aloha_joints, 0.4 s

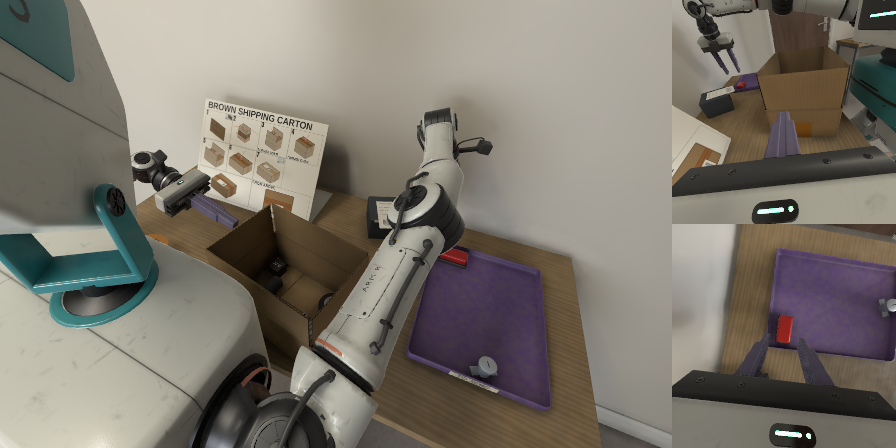R joints 107 9 -129 28 -70 93 100, 648 -314 121, 2 -34 -94, -100 -5 0, 52. L joints 46 77 -51 112 150 -59 100, 387 154 134, 1 -95 -31, -100 -1 0, 0. Torso joints 229. Base. Camera -8 -306 642, 67 32 -67, 45 -89 3
[0.798, 1.349, -0.895, 1.955, 2.611, -1.031, 1.744, 0.00, 1.874, 0.165, -2.253, 0.496, -1.224, 1.622, 1.740, 0.41, 0.229, 0.000, 0.000, 0.000]

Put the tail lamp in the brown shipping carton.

[0.797, 1.349, -0.896, 1.955, 2.610, -1.030, 1.742, 0.00, 1.768, 0.267, -2.175, 0.615, -1.349, 1.501, 1.801, 0.41, 0.230, 0.000, 0.000, 0.000]
